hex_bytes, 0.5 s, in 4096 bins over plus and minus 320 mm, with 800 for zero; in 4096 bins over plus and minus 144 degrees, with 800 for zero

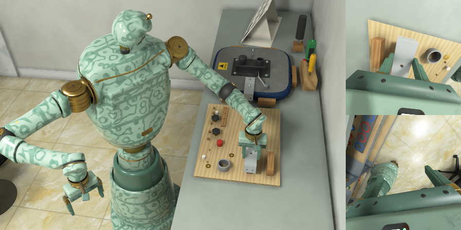R -382 1164 866, 0 100 1, -79 0 -62, 110. L 257 1263 1151, 0 100 -1, -98 0 20, 49. Base. Camera 1367, -4 66 75, 100 6 0

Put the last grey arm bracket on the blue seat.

8008008008008008000008027FD736800800800A49800800800
